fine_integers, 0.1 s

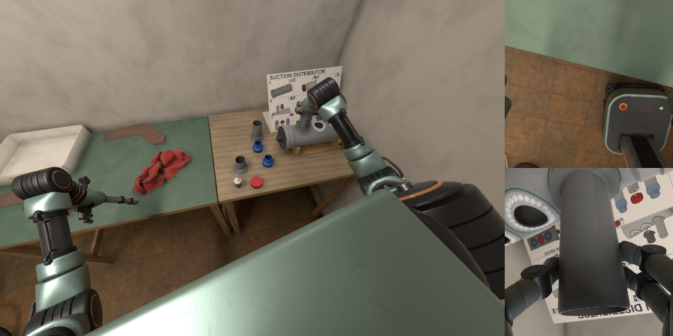R 577 -503 237, 51 -39 -76, 65 76 5, 41, tips 0 -29 145, 12 30 146, -12 29 146. L 520 350 120, 9 0 -100, 0 -100 0, 126, tips 0 75 145, 12 -74 147, -12 -74 147. Base. Head -24 56. Camera 119 -29 714, 51 -23 -83, -41 -91 0
57662,-50276,23700,8750,22952,-2532,4070,0,-2863,14452,1152,2982,14637,-1151,2852,14635,52015,35030,11971,-31381,5,-1345,12610,0,7515,14544,1151,-7408,14653,-1151,-7408,14653,0,0,0,-4200,9811

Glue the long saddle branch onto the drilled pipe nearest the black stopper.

57698,-50269,23381,8747,22943,-2529,2620,0,203,13260,1151,296,13823,-1152,371,13836,52003,35038,11972,-31387,5,-1356,12610,0,7515,14544,1152,-7410,14652,-1151,-7410,14652,7,3,-1,-4198,9811
